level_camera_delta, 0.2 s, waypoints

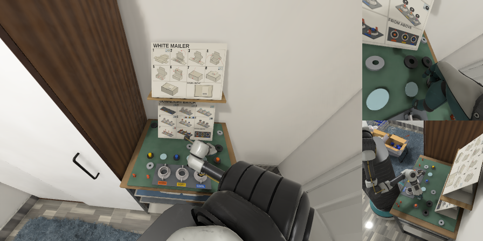R 150 678 418, 0 100 -1, 71 0 70, 41, tips 15 9 124, 15 85 125, 6 44 74, -10 40 66, -22 39 60. Base. Head -43 42. Camera 754, 0 67 74, 100 0 0

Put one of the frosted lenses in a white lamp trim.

R501500503500500500499t500500500i500500500m500500500r500500499l500500500 B500500500
